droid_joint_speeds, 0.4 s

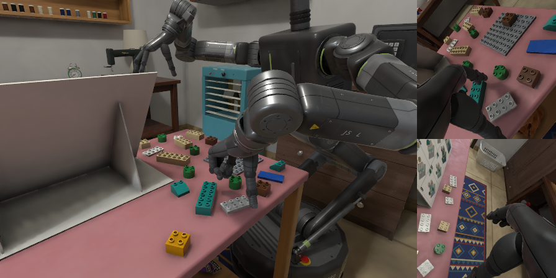R joints 106 43 -67 113 -113 98 -117, 525 -168 233, 0 0 -100, 100 0 0, 96, tips 15 -12 123, 21 106 124, 4 106 125, -13 107 122, -28 104 102. L joints 64 60 -44 90 106 -86 -67, 484 303 49, 0 1 -100, 0 100 1, 96, tips 15 12 123, 24 -104 125, 6 -106 126, -10 -40 66, -21 -39 59. Torso joints 143. Base. Camera 713 661 317, -39 -85 -36, -91 42 0

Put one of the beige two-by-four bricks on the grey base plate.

[0.00, 0.00, 0.00, 0.00, 0.00, 0.00, 0.00, 0.00, 0.000, 0.000, 0.000, 0.000, 0.000, 0.000, 0.000, 0.000, 0.000, 0.000, 0.000, 0.000, 0.000, 0.000, 0.000, -0.01, 0.10, 0.05, 0.33, -0.11, 0.28, 0.66, 0.08, -0.002, -0.021, 0.003, -0.001, 0.024, 0.003, 0.000, 0.019, 0.000, 0.000, 0.000, 0.000, 0.000, 0.000, 0.000, 0.000, 0.000, 0.000, 0.000]
